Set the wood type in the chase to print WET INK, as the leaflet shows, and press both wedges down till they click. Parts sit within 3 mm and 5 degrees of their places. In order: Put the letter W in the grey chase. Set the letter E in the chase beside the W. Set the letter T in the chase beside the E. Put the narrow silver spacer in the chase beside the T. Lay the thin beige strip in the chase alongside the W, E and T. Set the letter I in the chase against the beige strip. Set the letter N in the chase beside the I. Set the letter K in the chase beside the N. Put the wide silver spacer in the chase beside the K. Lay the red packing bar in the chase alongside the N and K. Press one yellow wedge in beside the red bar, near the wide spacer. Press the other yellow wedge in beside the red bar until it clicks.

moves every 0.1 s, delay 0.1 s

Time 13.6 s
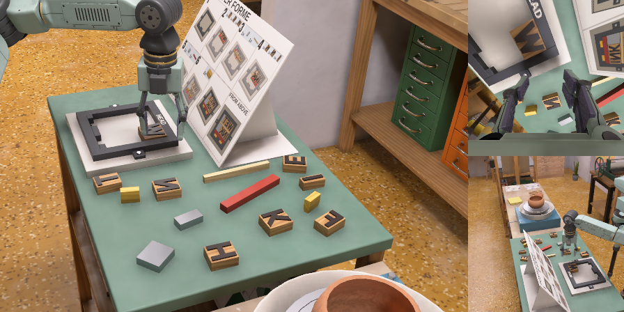C534 R470659506500600499600500497062e385614530

R519500459499540500500
R519500462498539500500
R520500465498539501500
R522501472499539501500e536499491
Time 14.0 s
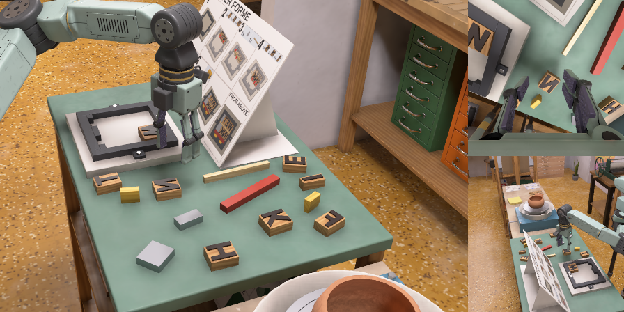C534 R480659487498600498577500436062e401617530

R524501478499539501500e533496489
R526500486499539501500e533501489
R528500493499539500500e531504489
R530500501500539500500e525496488
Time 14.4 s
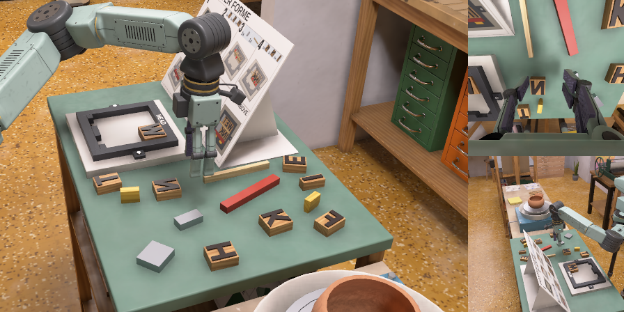C534 R489659479495600498535500406062e417617526

R532500507500540500500e525497487
R534500513500539500500
R537501519500540501500e523500487
R538500524501540501500e521494485
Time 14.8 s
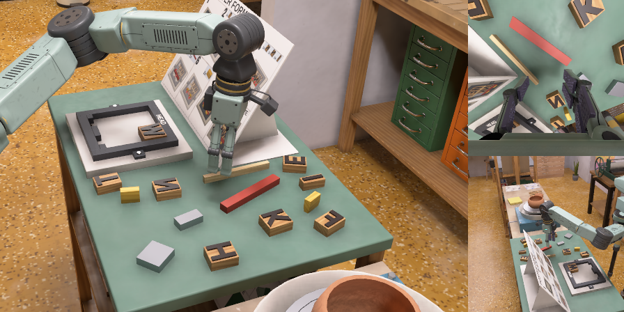C534 R503659482494600501478499402062e428618521

R538499525501540500500e521498485
R538499526501540499500
R539500526502540499500
R538500526502539499500
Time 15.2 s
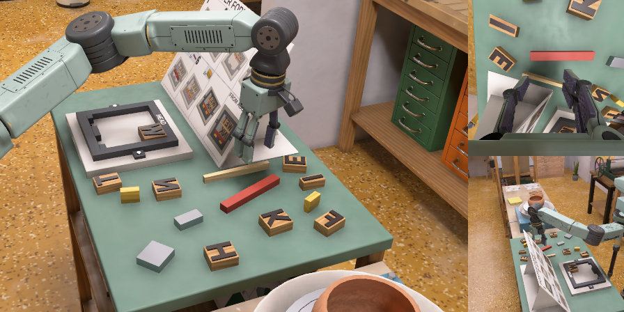C534 R520659493494600505423499436062e438617515

R538501526502540499500
R537504525502538499500
R535508523502536499500
R523511515502524499500
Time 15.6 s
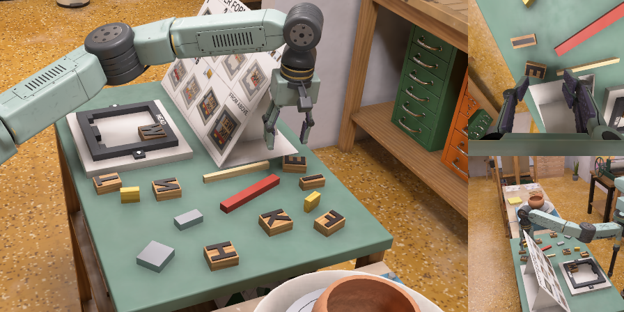C534 R534660503498600509402499482062e449620507

R512512509501512499500
R504508504501504499500
R501504502
hold
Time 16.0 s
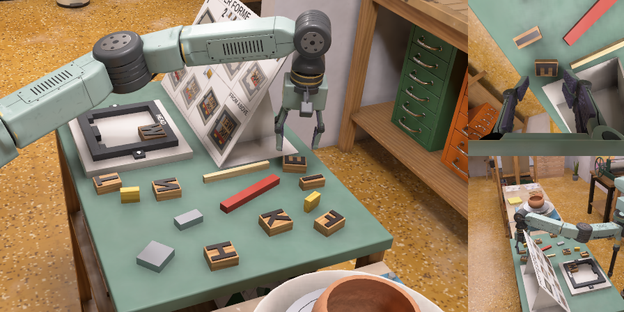C534 R541664507500599510400499505062e453622504

R500500500
hold
hold
R500509499
R499518499
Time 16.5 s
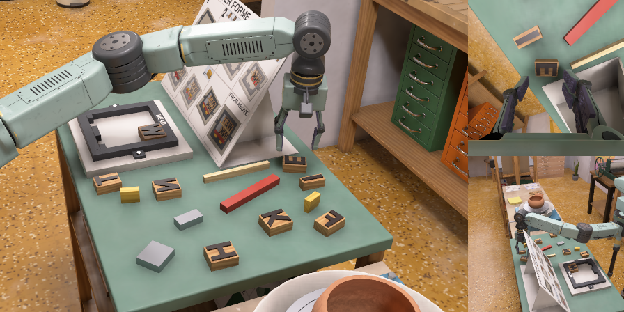C534 R541664507500599511400500505062e452622504

R499522499
R500517499
R500511500
hold
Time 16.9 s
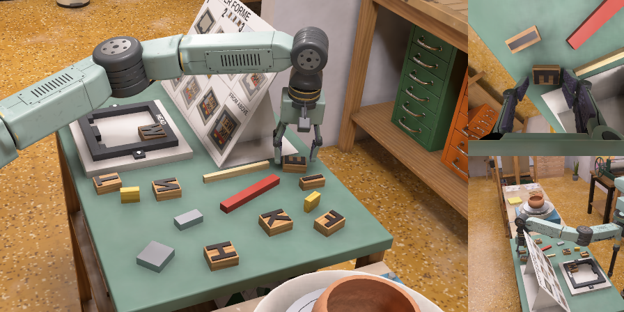C534 R541672507500599511400500505062e451626506

R500501500
R500500500500500500477
hold
hold
